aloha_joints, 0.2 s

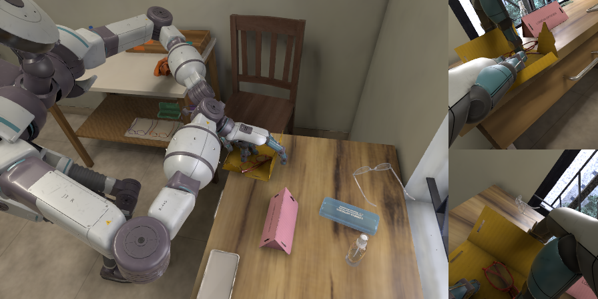R joints 108 28 -85 112 22 -96 91, 775 12 800, 26 -5 -96, 94 -21 27, 119, tips 22 -14 152, 30 130 153, 6 130 155. L joints 109 66 -101 124 36 -24 55, 638 130 709, 10 -31 -95, -80 55 -26, 35, tips 73 -128 91, 37 -178 119, 6 -189 127. Torso joints 292. Base. Camera 766 -667 1548, -12 69 -71, 99 8 -10
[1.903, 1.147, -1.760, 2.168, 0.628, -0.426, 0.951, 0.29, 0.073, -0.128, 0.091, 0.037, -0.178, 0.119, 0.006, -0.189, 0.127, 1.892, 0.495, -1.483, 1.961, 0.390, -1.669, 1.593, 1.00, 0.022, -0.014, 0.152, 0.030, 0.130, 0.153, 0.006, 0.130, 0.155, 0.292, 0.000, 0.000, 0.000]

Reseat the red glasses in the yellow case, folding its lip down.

[1.943, 1.128, -1.805, 2.154, 0.715, -0.455, 0.911, 0.16, 0.072, -0.128, 0.091, 0.037, -0.177, 0.119, 0.004, -0.167, 0.145, 1.893, 0.493, -1.481, 1.959, 0.392, -1.670, 1.591, 1.00, 0.022, -0.013, 0.152, 0.030, 0.131, 0.153, 0.006, 0.130, 0.155, 0.291, 0.000, 0.000, 0.000]
